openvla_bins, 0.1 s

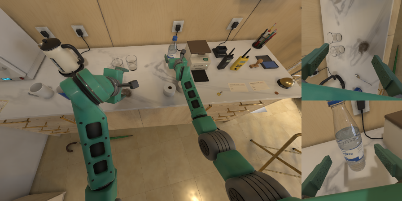R 164 -321 770, -8 -71 70, 100 -7 4, 104. L -119 -76 477, 11 -22 97, -17 96 24, 104. Base. Camera 652, 0 -45 -90

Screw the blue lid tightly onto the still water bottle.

129 135 122 128 128 128 254 128 128 128 128 128 128 255 128 128 128
